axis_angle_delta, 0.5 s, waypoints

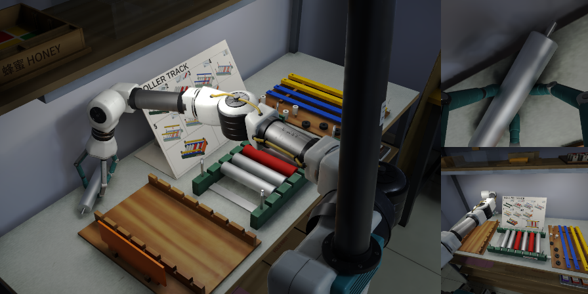R 814 -84 837, 20 13 -97, -82 -52 -24, 43, tips 0 -29 202, 24 13 199, -23 14 199. Base. Camera -163 513 1815, 51 -61 -61, -77 -64 -1

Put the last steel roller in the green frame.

position: -1.1 -0.1 5.8; rotation: -0.22 0.07 0.97 1.3; gripper: 2.8; thumb: 0.0 3.1 -0.9; index: -1.2 -2.4 -0.7; middle: 1.2 -2.4 -0.7
base: 0.0 0.0 0.0
